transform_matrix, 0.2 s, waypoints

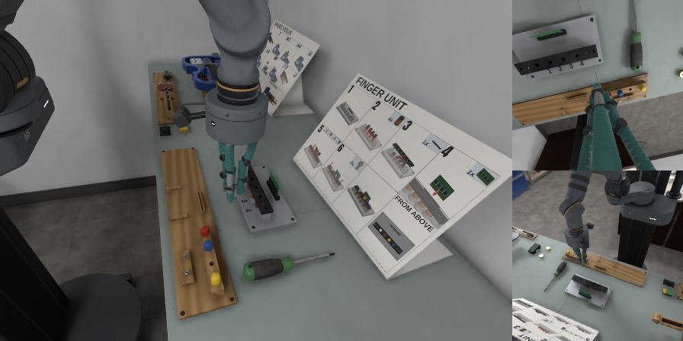R 511 -157 117, -1 0 -100, 51 -86 0, 16. Base. Camera 405 -547 493, 29 73 -62, 95 -30 8
matrix: 0.859 0.511 -0.011 0.511 0.511 -0.859 -0.003 -0.157 -0.011 -0.003 -1.000 0.117; gripper: 0.016
base: 0.000 0.000 0.000

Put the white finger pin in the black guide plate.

matrix: 0.859 0.512 -0.006 0.542 0.512 -0.859 0.000 -0.105 -0.005 -0.003 -1.000 0.117; gripper: 0.009
